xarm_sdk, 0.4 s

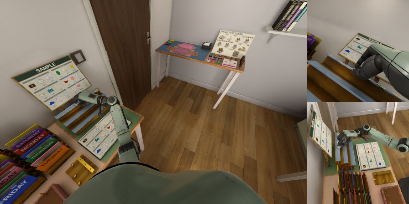R 803 104 155, 54 63 -56, 43 37 82, 1, tips 19 41 149, 22 69 150, 8 52 90, -13 48 80. Base. Camera 95 -45 722, 55 -38 -75, -57 -82 0
arm.set_servo_cartesian([803.2, 104.4, 154.6, 124.3, -4.1, 136.7])
arm.set_gripper_position(5)
arm.move_thumb(19.4, 40.9, 149.4)
arm.move_index(21.6, 68.7, 150.3)
arm.move_middle(7.8, 52.5, 89.8)
arm.move_ring(-13.4, 48.4, 80.0)
base.move(0.0, 0.0, 0.0)

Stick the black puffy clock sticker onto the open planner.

arm.set_servo_cartesian([789.8, 105.1, 172.9, 126.0, -4.3, 135.9])
arm.set_gripper_position(0)
arm.move_thumb(19.2, 44.9, 148.3)
arm.move_index(21.5, 68.7, 150.3)
arm.move_middle(7.8, 52.5, 90.0)
arm.move_ring(-13.4, 48.4, 80.2)
